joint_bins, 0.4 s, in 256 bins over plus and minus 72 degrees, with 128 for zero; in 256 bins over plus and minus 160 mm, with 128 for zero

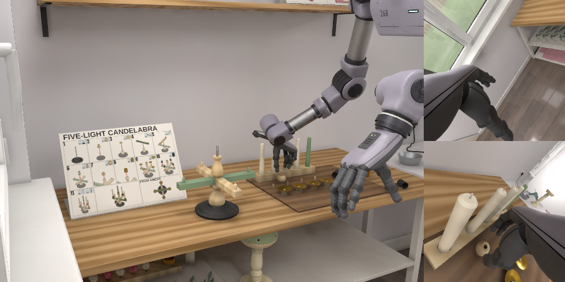R joints -11 24 65 1 -85 142, 166 -557 74, -2 0 -100, -81 -59 2, 50, tips 15 14 124, 23 79 126, 5 80 125, -11 40 66, -27 38 60. L joints -22 10 132 0 -82 0, 317 326 303, -15 17 -97, -99 4 16, 96, tips 15 12 123, 26 -105 124, 5 -106 125, -16 -106 122, -40 -102 103. Torso joints 790. Base. Camera 735 995 618, -17 -95 -26, -98 17 0

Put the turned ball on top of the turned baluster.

137 124 108 123 140 127 125 128 131 128 128 126 128 128 126 128 128 128 128 128 128 128 128 128 128 128 128 128 255 128 128 128 128 128 128 128 128 128 128 128 128 128 128 128 128 128 128 128
